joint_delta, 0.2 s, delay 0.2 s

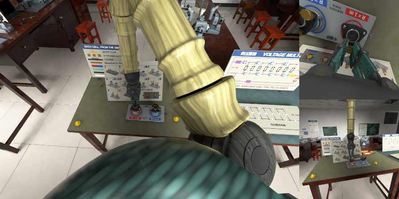R joints 124 6 -6 119 17 -6 16, 595 -305 93, -1 0 -100, 66 75 0, 16. Torso joints 808. Base. Head -38 54. Camera 108 -46 833, 47 -36 -81, -62 -79 0

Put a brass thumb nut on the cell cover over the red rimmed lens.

R490503502495500506499484 B500500500
